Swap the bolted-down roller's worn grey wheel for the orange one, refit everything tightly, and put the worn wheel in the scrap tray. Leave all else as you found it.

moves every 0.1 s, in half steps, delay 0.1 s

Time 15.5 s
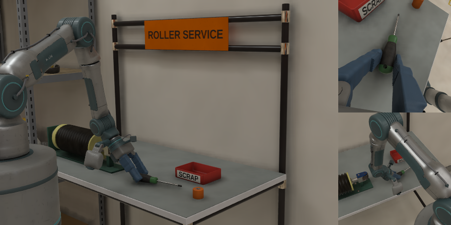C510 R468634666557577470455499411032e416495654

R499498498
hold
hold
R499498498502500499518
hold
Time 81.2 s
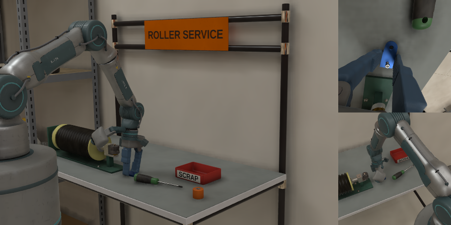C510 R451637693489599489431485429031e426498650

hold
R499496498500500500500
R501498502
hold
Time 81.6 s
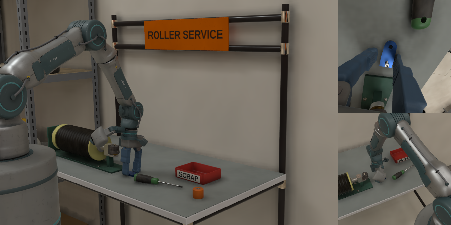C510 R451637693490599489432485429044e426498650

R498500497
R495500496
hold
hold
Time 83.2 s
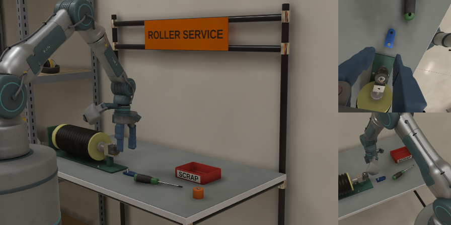C510 R445612698493600493431490428048e416479644

R472470523505500496500
R472480523505500496500
R474488522505500496500
R474494519505500496500
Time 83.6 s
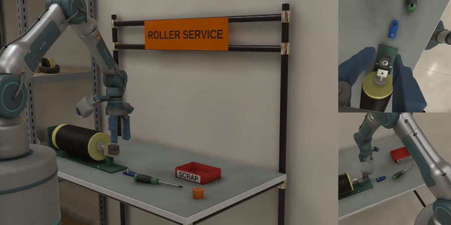C510 R439606703497600497431495428048e411475643

R479498516505500496500
R484498512
R490496507503500498500
R492496503
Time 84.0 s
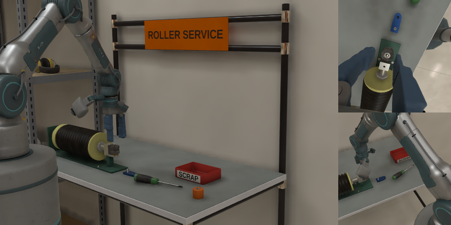C510 R435606707499600500431499428048e408474644

hold
R499498498
hold
hold
hold
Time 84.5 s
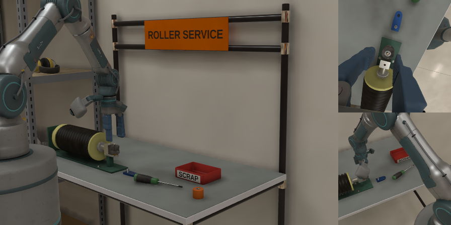C510 R434605708500600500430500428048e407474644

R499506498
R500516497
R500528497
R503536498
R500538497
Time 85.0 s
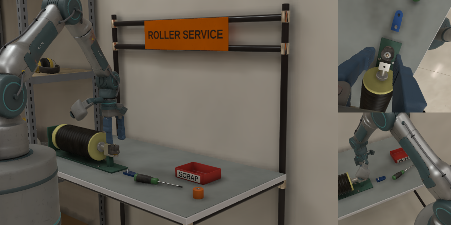C510 R434609708500600500430500428048e408476646

R499534498
R499522498
R499514498
hold
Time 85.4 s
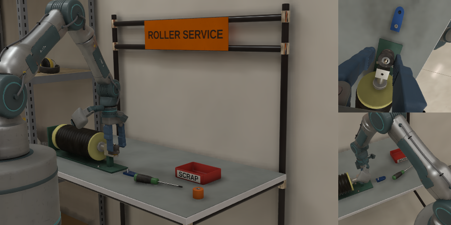C510 R434616708500600500430500428048e409480649

hold
hold
hold
R500498497500500500483
hold
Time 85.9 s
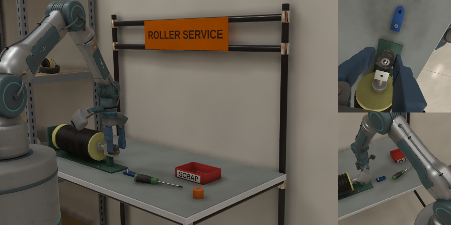C510 R434617708500600500430500428048e409481649

hold
hold
hold
hold
R498496497500500500492
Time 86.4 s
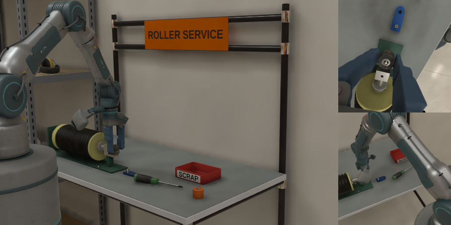C510 R435618708500600500430500428037e409481649

R499496498
hold
hold
R499492498
R499486498
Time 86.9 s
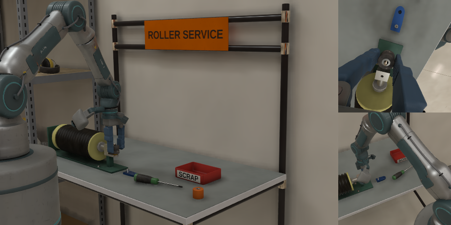C510 R435617708500600500430500428037e409481649

R499474498
R499462498
R499446498
R503436498
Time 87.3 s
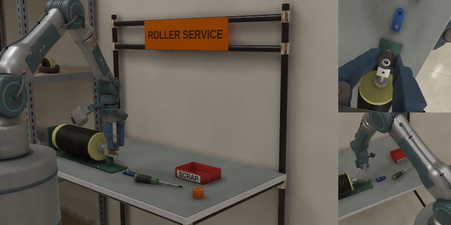C510 R435613708500600500430500428037e409478647

R517444492
R537460482
R564484472
R590504463
